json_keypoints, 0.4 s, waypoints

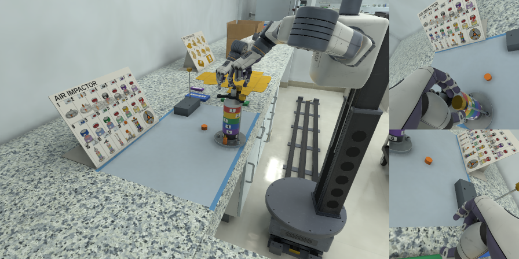R 540 -109 114, 0 0 -100, 66 75 0, 37, tips 15 11 125, 15 82 125, 6 44 74, -10 40 66, -21 39 60. L 442 213 239, 0 -1 -100, -91 -42 0, 32, tips 15 -23 125, 24 -70 126, 7 -70 126, -10 -41 66, -21 -39 59. Base. Camera 390 1183 567, 21 -84 -49, -97 -24 0
{"right": {"points": [539.7, -109.5, 233.6, 521.0, -130.7, 113.6, 558.4, -87.8, 113.7], "thumb": [14.6, 11.2, 124.6], "index": [14.6, 82.3, 125.3], "middle": [6.2, 43.7, 74.2], "ring": [-10.0, 40.3, 65.9], "little": [-21.1, 39.4, 59.8]}, "left": {"points": [441.4, 214.7, 359.4, 418.0, 202.6, 239.5, 465.2, 224.2, 239.3], "thumb": [14.7, -23.4, 124.6], "index": [23.9, -70.4, 125.5], "middle": [6.6, -70.5, 125.5], "ring": [-9.9, -40.5, 65.7], "little": [-21.1, -38.7, 59.3]}, "base": [0.0, 0.0, 0.000]}

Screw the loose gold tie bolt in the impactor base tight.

{"right": {"points": [539.7, -109.8, 233.6, 521.1, -130.8, 113.5, 558.4, -88.0, 113.6], "thumb": [14.6, 11.3, 124.6], "index": [14.7, 82.3, 125.3], "middle": [6.2, 43.7, 74.3], "ring": [-10.0, 40.2, 65.4], "little": [-21.7, 39.5, 59.4]}, "left": {"points": [443.1, 213.2, 359.6, 432.6, 189.6, 239.6, 452.7, 237.3, 239.6], "thumb": [14.5, -23.5, 124.6], "index": [23.9, -70.8, 124.8], "middle": [6.6, -70.0, 124.9], "ring": [-10.0, -40.6, 65.4], "little": [-20.8, -38.7, 59.4]}, "base": [0.0, 0.1, 0.000]}
